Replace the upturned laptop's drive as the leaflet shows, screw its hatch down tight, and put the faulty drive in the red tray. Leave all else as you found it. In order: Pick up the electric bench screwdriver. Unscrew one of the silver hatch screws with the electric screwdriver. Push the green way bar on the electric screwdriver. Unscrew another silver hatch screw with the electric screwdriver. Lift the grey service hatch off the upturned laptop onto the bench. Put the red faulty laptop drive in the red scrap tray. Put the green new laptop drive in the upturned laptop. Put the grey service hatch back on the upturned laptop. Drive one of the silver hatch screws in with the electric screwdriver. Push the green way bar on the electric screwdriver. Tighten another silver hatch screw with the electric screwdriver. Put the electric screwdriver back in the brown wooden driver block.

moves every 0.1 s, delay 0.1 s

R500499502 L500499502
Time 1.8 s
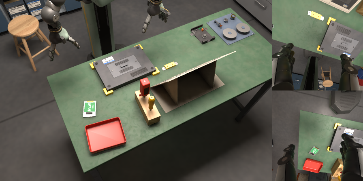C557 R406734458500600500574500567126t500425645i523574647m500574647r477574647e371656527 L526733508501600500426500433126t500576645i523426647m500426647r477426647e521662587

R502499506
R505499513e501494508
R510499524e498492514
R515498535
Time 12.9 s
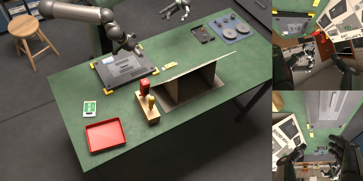C557 R499746465547584528449500586062t500459645i523539647m500539647r477539647e394686479 L556733513452534419573465442071t500545645i523399631m500456647r477399631e589719648

B537475456
R498496506 B528481466
B516489479
hold
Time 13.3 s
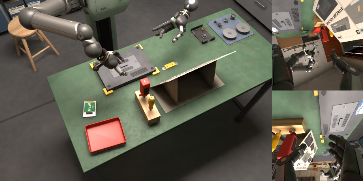C557 R478746437551584521462500593062t500459645i523539647m500539647r477539647e375686467 L541733477441534427564465432071t500545645i523399631m500456647r477399631e593719607

hold
hold
hold
hold
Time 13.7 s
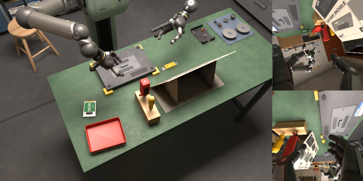C557 R478745439551584520462500593062t500459645i523539647m500539647r477539647e375685467 L541732478441534427564464432071t500545645i523399631m500456647r477399631e593719607

hold
hold
hold
hold
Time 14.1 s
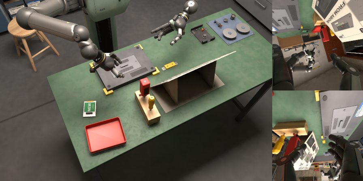C557 R477747437550584521462500593062t500459645i523539647m500539647r477539647e376686467 L541733477441534427564465432071t500545645i523399631m500456647r477399631e593719606

hold
R501497494 L498502499
R504494487 L497505498
R507490480
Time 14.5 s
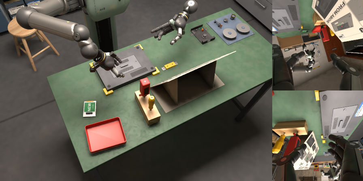C557 R478746437550584521463500593062t500459645i523539647m500539647r477539647e377685466 L541733477441534427564465432071t500545645i523399631m500456647r477399631e593719606

R510486473
R512482465
R514481460
R515482459
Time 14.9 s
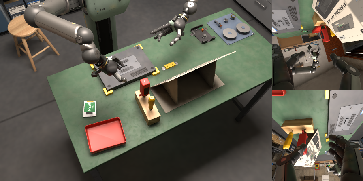C557 R482740425550584521462499593062t500459645i523539647m500539647r477539647e389681465 L540734477441534427564465432071t500545645i523399631m500456647r477399631e593719606

R517485461
R520497477499501500500
R521510495
R515515503
